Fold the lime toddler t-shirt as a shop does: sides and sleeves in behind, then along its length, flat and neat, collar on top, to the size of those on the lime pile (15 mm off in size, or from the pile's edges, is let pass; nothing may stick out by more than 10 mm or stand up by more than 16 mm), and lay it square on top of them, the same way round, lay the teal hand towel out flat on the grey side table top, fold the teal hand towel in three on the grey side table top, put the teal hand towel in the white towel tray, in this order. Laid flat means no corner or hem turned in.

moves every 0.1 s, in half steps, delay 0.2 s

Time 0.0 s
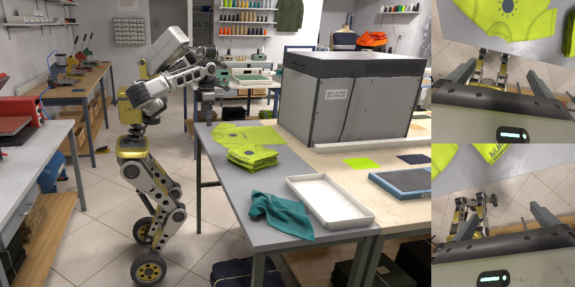C521 R494593550500600500522500402110e437557510 L495584637500600500522500403110e470542703

hold
B503500495
B510500482
B520499465
R502502499 B529499450
L503502497 B534498439
R499500498 B537498434
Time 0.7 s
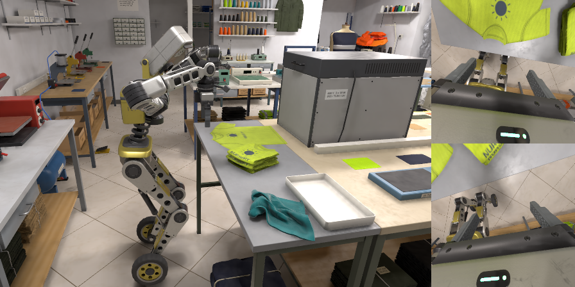C521 R493593545500600500515500401110e434557509 L500584632500600500515500401110e477542701

B537498435
B533498441
B526498452
L497498500 B518499468
R500500500 B508500485
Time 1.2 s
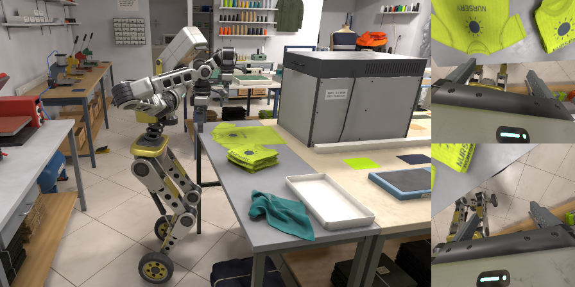C521 R490593530500600500491500400110e424557509 L518585612500600500492500400110e511542685

R503498503 L500498503
hold
L498500501
hold
hold
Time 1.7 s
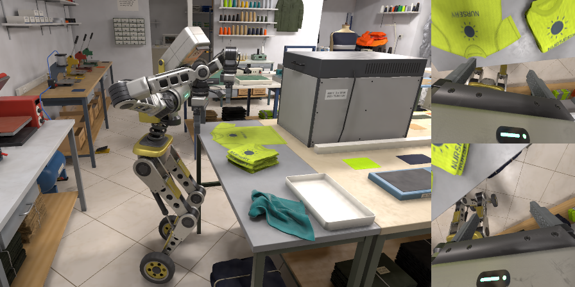C521 R489593527500600500487500401110e422557509 L519584609500600500488500401110e519542680

hold
L507504502
L516512507500498500493
L531522513499496498500
L542530517500496497493
L556538521500494497500
L563542523500492497493
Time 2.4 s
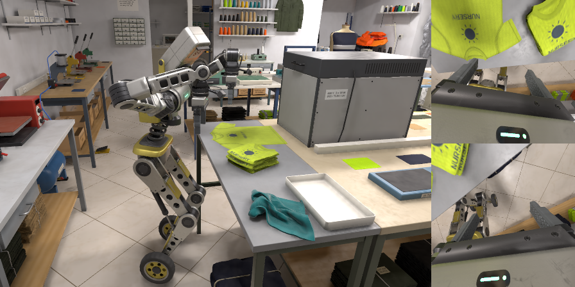C521 R489593527500600500487500401110e422557509 L523587610500600500489500401103e520544681

L566546527500492497500
L563546526500492497493
L564544525500492497500e510522518
L564544525500494497493e508520516
L564544525499494496500
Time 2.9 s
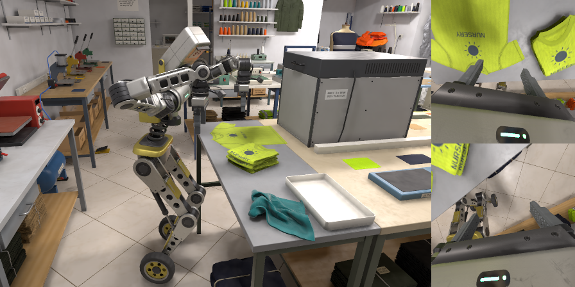C521 R489593527500600500487500401110e422557509 L539598617503600500496500400082e524552687

L564544525499492496493
L566544527500492497500
L566544527500492497493
L564546525500492497500
L564546525500494497493
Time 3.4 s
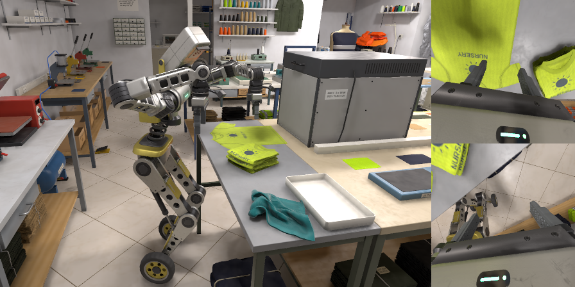C521 R489593527500600500487500401110e422557509 L557611624505600500502500400068e527559690

L564544525500494497500
L564544525499492496493e506522492
L564544525501492494500
L564544525501492494495
L557540523500494497500
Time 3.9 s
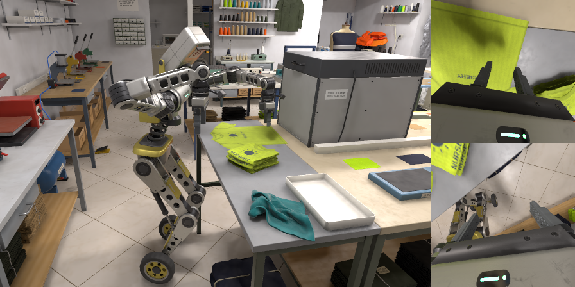C521 R489593527500600500487500401110e422557509 L575623631507600501509500400047e529567690

L549534519500496497500
L534524513500496497500
L521514506
L510506502
L503500500500500500497
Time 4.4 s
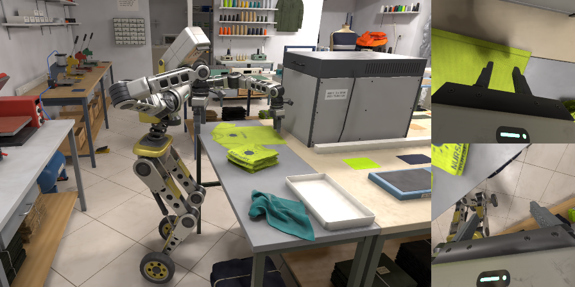C521 R489593527500600500487500401110e422557509 L589633637510599502515500401042e531574685

hold
hold
L500500500
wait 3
R503502503503502500500
R506504511506504498500
R511508520512508496500
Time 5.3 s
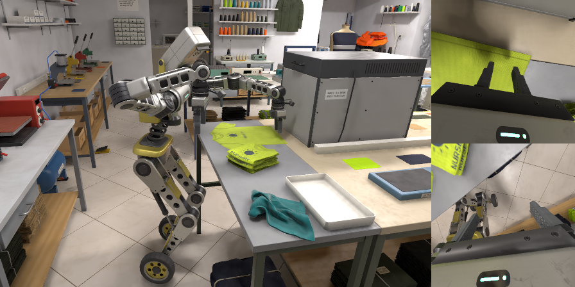C521 R489593527500600500487500401110e422557509 L590634637510599502515500401039e531575684

R513510528517512496500
R515512534523516497500
R520512543527518496500
R525510552535522495500
R525506559540526498500
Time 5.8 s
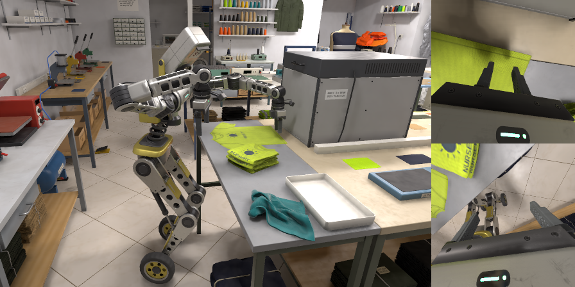C521 R492595533503599513478513403110e423560508 L590634637510599502515500401039e531575684

R527502568545530502500
R529496574549534506500e515532487
R532488577556536511500e520538486
R533478582561538518500e521536488
R534466583564538525500e524536488
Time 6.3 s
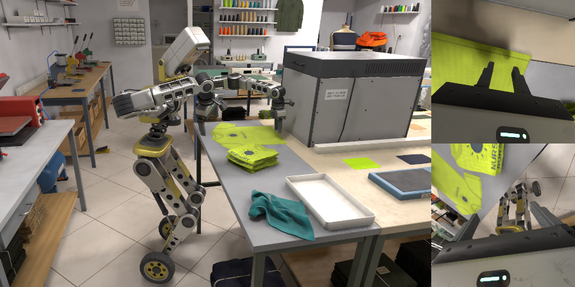C521 R499596550511587548455547424110e426567505 L590634637510599502515500401039e531575684

R536456582569538534500e527538489
R538448578572538544500e531538490
R540440571574536553500e532538492
R543436563577534563500
R546434553578528573500
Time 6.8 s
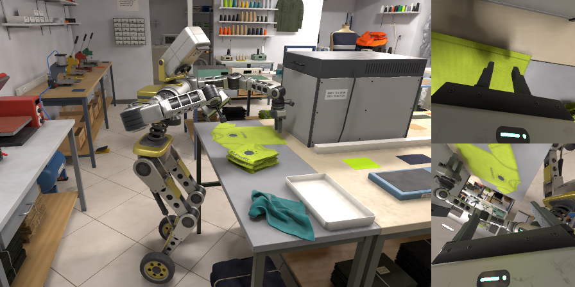C521 R508587572517548586421558483110e433577502 L590634637510599502515500401039e531575684

R551436544578522583500e546538496
R559442537577516592500e547530500 Le499496498
R563452533575512599500e552528504
R568466530574506607500e555530507
R571484530574500613500e557526510
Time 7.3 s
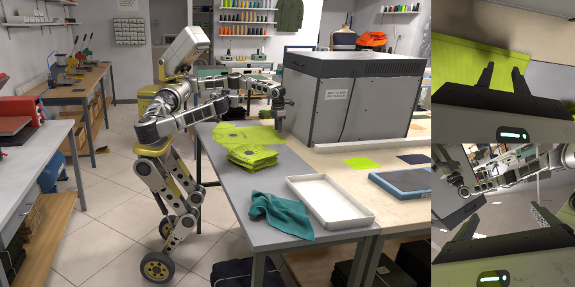C521 R523568587527490596407473523110e448590501 L590634637510599502515500401039e531575684

R572504534569494616500e559522512
R570526541565492620500e558518514
R565544548559490623500
R555564558554490623500
R547578565548492626500
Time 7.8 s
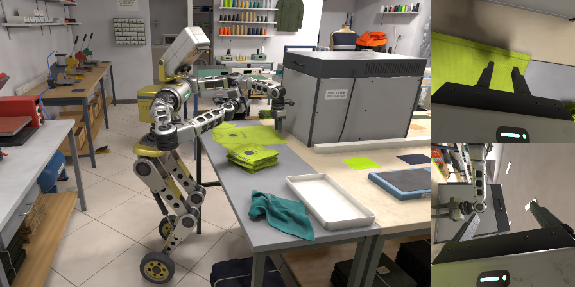C521 R541567596547472584474405483110e461595504 L590634637510599502515500401039e531574684

R535588572540496625500
R525590575532502621500e571498533
R512588575523506613500e573492539
R500578567512512604500e571486546
R485570561502514594500e566480547
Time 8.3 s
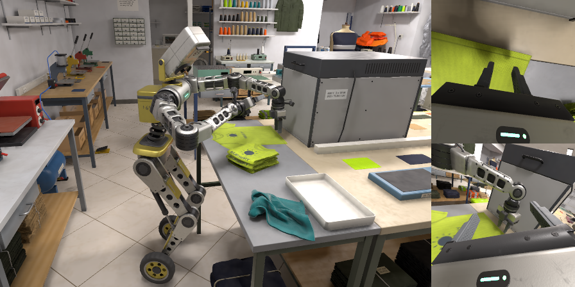C521 R552591617560507580575462446110e483596513 L590634637510599502515500401039e531575684

R472566554494514588500e563474549
R461566544488516580500e559472553
R449560536481518572500e552472551
R441554525476520566500e546470550
R439548514471522560500
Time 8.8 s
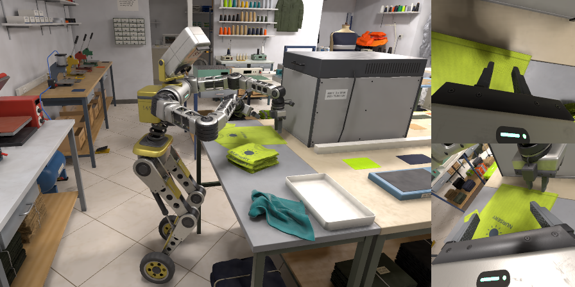C521 R547608631547551572574522436110e497591524 L590634637510599502515500401039e531575684

R436544503469520554500
R438534497467520545500
R441526488466520538500
R445520483466518531500
R451514481466516525500
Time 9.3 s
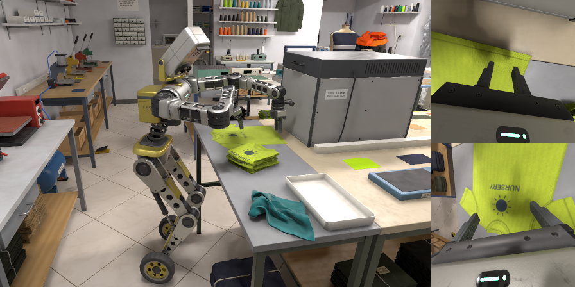C521 R530621634521586546542535416110e507583538 L590634637510599502515500401039e531574684

R455510480468514521500
R462506479471514516500
R468502480476512512500
R473500483479510509500
R480498485482506507500
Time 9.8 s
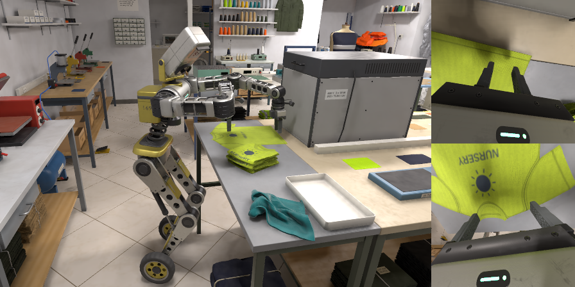C521 R517624629505599516522514403110e512576548 L590634637510599502515500401039e531574684

R487498490485504504500e505496516
R492498494491504502500
hold
R499500498498500501500
hold
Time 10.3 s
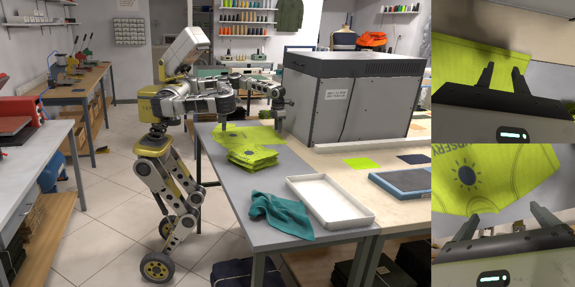C521 R512624625500600500515500401110e513573553 L590634637510599502515500401039e531574684

hold
R500506500500500500493 L500504500
R499516498500500500472 L499506498
R497528497 L499512498
R497536497502500499478 L499518498
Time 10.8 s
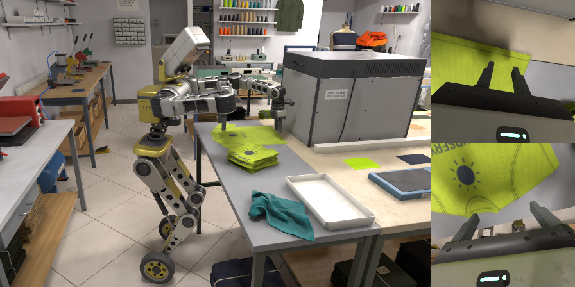C521 R512625625500600500515500401089e513574553 L590634637510599502515500401039e531575684

R497542497 L499522498
R497542497500500500481 L499522498499498498500
R497542497 L497522497
R499540498 L499520498500500500500
R500538500 L499520498
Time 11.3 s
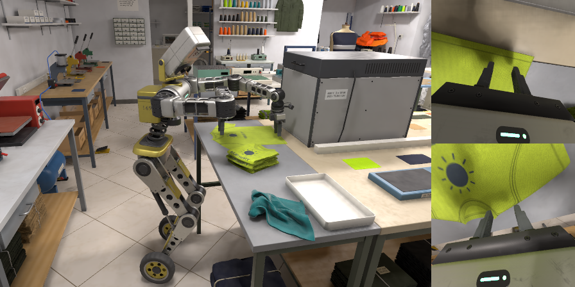C521 R511634624500600500515500401039e514579552 L590639636511599502515500401039e531577684

R500534500 L497520497
R500524500 L499514498
R500514500 L499508498
hold
R500502500 L500502500
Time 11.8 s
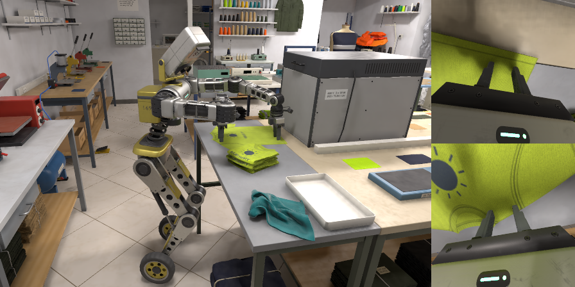C521 R511644624500600500515500401040e514584552 L590644636511599502515500401039e531580684

hold
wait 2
R500502500 L500502500
R500504500 L500504500
L500504500
R500502500 L500504500
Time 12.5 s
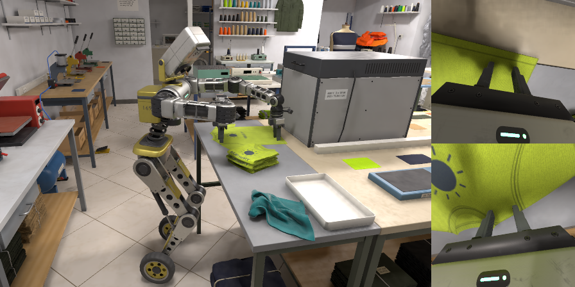C521 R511645624500600500515500401040e514585552 L590645636511599502515500401039e531580684

R500502500
R500504500 L500504500
hold
L500506500
R500504500
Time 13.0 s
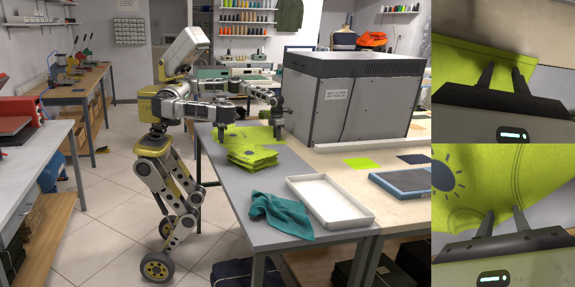C521 R511645624500600500515500401040e514585552 L590645636511599502515500401039e531580684

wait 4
R500504500500500500495 L500506500500500500496
hold
hold
hold
R500504500500500500495 L500508500500500500495
hold
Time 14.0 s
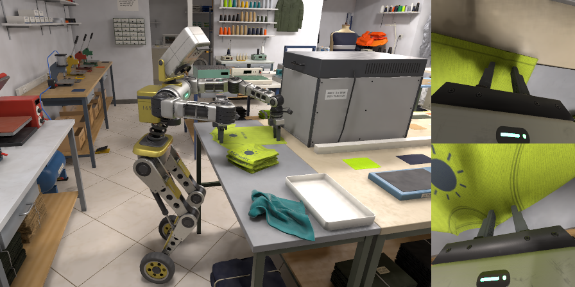C521 R511645624501600500515500401035e514585552 L590645636511599501515500401035e531580684

R500504500500500503495 L501506502500500500494
hold
R502504499500500500497
hold
R502506499500500500497 L500508500500500500495
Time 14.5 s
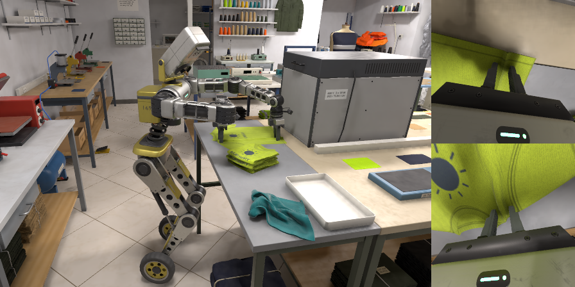C521 R511645624500600500515500401022e514585552 L590645636511599501515500401025e531580684

hold
R500504500498500501495 L501508502500500500495
hold
R502504499500500500495 L501506502501500502495
hold
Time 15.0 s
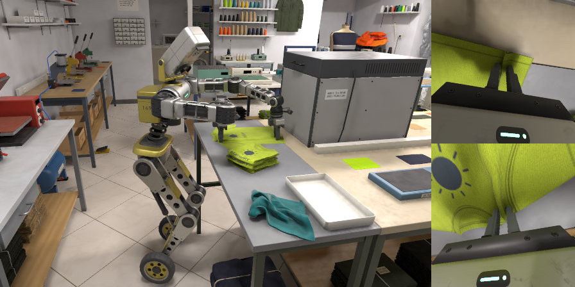C521 R511645624500600500515500401015e514585552 L590645636511599501515500401015e531580684

R500504497500500500497 L500508500500500500497
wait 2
R500506500
hold
L501506502
R499504498
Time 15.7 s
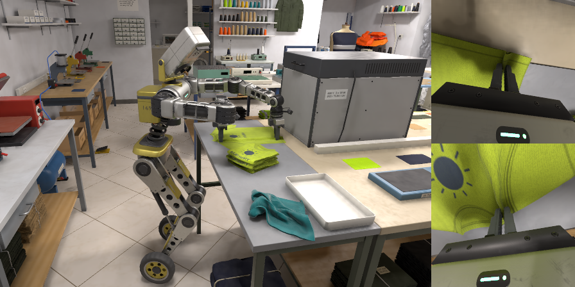C521 R511645624501600501515500401007e514585552 L590645636511599501515500401007e531580684

L500508500
hold
hold
hold
R500506500
hold
hold
hold
R500504500
hold
hold
L500506500
hold
hold
R500506500 L501508502
hold
hold
R500504500
hold
hold
L500506500
R500506500
hold
L501508502
R500504500
hold
hold
hold
hold
R500506500
hold
hold
R500504500
hold
hold
hold
R500506500
hold
hold
R500504500
hold
hold
hold
R500506500
hold
hold
R500504500
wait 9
R500502500 L500504500
R500496500 L500498500
R500488500 L501488502500500500495
R500478500500500500495 L501478502
R500470500 L500470500
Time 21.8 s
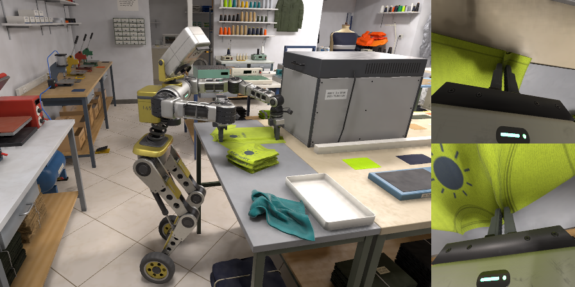C521 R511645624500600500515500401006e514585552 L590645636511599501515500401005e531580684

R500464500 L500464500
R500462497 L500460500497500500500
R499460498 L500460500494500499500
R499460498498498501500 L502460499493498498500
R500458497 L500458497492498499500
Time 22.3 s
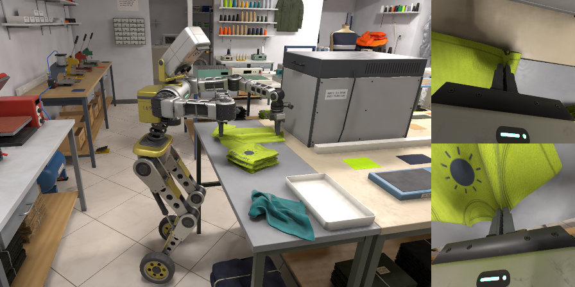C521 R511637624501600500515500401003e514581552 L590637636511599501515499401004e531577685

R499458496 L497458497492500499500
R496456493 L496456495490500498500e497474515
R495456491500498500500 L495456494490500498500
R496456488 L495454494490498498500
R496454488 L495454491489498499500
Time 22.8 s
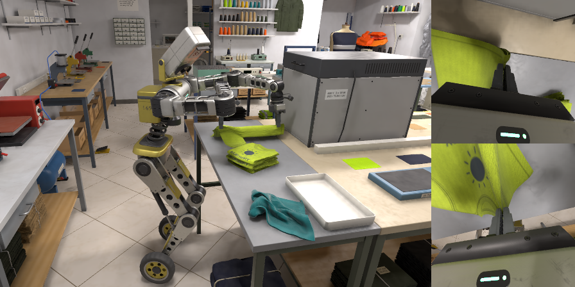C521 R511624623500600500516500401003e512573550 L589624635513599492516490402004e530570690

R494452487 L495452491490500498500
R494452487498498501500 L495452491490500498500
R493450485 L494452489490500498500
R492450484 L493450488490500498500
R493450482500498500500e485470484 L491450486492498499500
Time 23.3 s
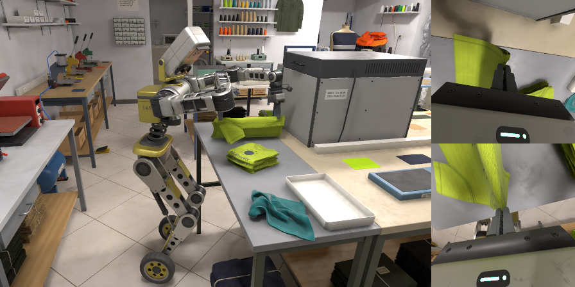C521 R509612619500600500517500402003e511568548 L588612633515598484516481403004e529566693

R493452482e480460485 L493452488492498499500
R493458485e477456485 L494458489492500499500
R495470491e484470490 L496470493493500498500
R498482494e492486494 L499482496
hold
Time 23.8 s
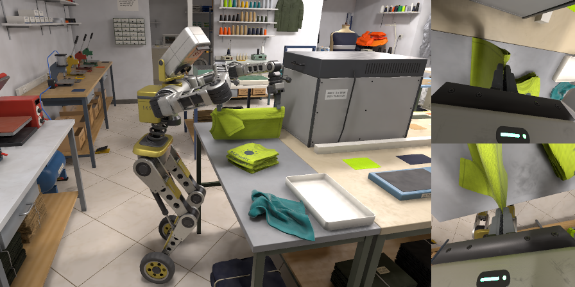C521 R507599615500600500519500402003e506559545 L586599630516596476516473405004e528562693

L500498500498500501500
hold
R500500500
hold
hold
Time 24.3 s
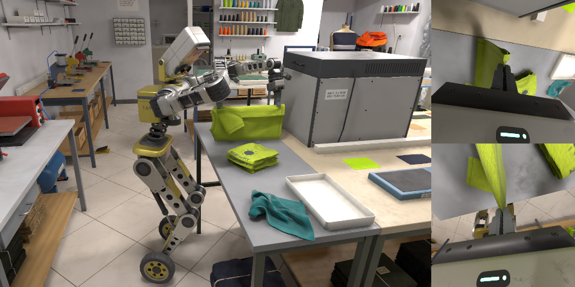C521 R507596614500600500519500402003e505557544 L585597629516595474517471406004e527561694

hold
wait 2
R500494497 L500494497499500498500
R501486494501498502500 L501486494497500497500
R500474490e484480487 L500474490495500497500
R500464484e473464483 L501464486492500496500
